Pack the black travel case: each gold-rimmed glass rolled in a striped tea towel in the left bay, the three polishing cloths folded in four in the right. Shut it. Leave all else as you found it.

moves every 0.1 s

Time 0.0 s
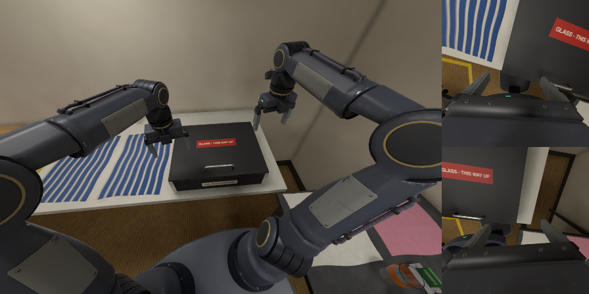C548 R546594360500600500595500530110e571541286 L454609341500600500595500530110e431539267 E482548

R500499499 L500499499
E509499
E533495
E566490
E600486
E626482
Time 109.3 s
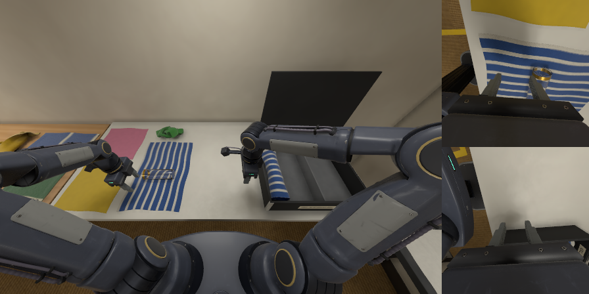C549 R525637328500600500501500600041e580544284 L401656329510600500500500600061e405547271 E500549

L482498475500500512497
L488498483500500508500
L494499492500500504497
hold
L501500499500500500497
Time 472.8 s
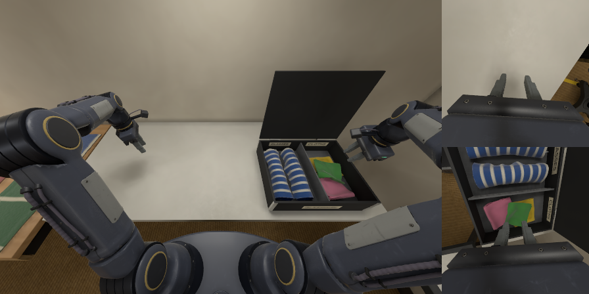C549 R624617339503597523500477597027e579539263 L411631363514599500534495406039e424546292 E500549

R464464506504501497500
R465464506504501496500
R465464507504501496497
R464465507504501497500
R466466506504501497500
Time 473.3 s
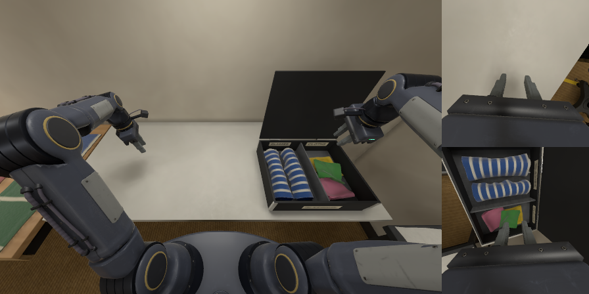C549 R605597343511595531500469595027e579538249 L411631363514599500534495406039e424546292 E500549

R472472505503501497500
R480480503502501498500
R489489502
R497496500
hold
hold
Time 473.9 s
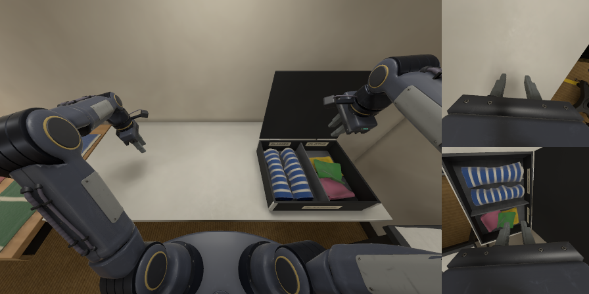C549 R596588345514593534501466594024e579538248 L411631363514599500534495406039e424546292 E500549

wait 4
R500500499
hold
hold
hold
B500496503
B499484514
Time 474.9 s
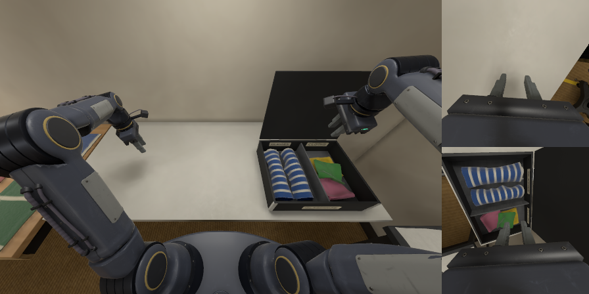C549 R596588345514593534500466594024e580538248 L411631363514599500534495406039e424546292 E500549

B497469528
R505501498 B496455540
B496447546
B497445548
R499500500 B497451545
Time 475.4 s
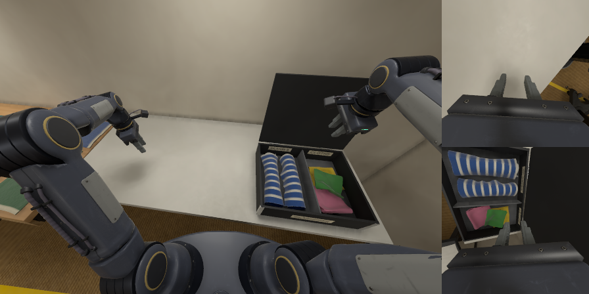C549 R596589345514593534501466594024e576538247 L411631363514599500534495406039e422546294 E500549

B497461536
B498476522
hold
hold
hold
